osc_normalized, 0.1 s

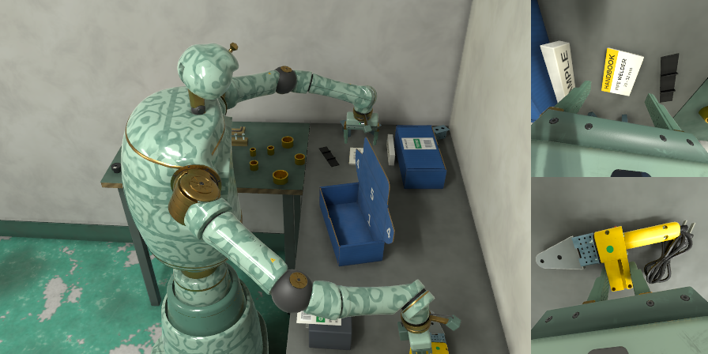R 604 -421 33, 20 -2 -98, -8 -100 0, 34. L 591 461 79, 2 15 -99, -98 19 1, 96. Base. Camera 260 -1200 1222, -2 79 -61, 100 -2 -5

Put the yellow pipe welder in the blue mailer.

[-0.030, 0.040, 0.103, 0.000, 0.000, 0.000, 0.59, 0.000, 0.000, 0.000, 0.000, 0.000, 0.000, -0.74, 0.000, 0.000, 0.000]
